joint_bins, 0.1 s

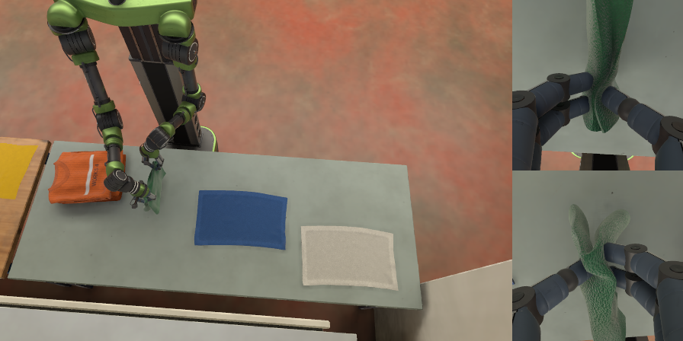R joints -23 33 73 37 -88 117, 613 74 972, 0 1 -100, 0 -100 -1, 5, tips 0 -10 142, 12 11 145, -12 12 145. L joints -15 -6 126 33 -94 110, 439 75 973, 24 3 -97, 0 -100 -3, 6, tips 0 11 143, 12 -12 145, -12 -12 145. Torso joints 693. Base. Camera 1124 628 2599, -40 -3 -91, -10 99 2

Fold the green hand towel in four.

128 129 132 128 124 131 0 128 128 128 128 128 128 128 128 128 129 131 131 129 123 131 0 128 128 128 128 128 128 128 128 128 128 128 128 128
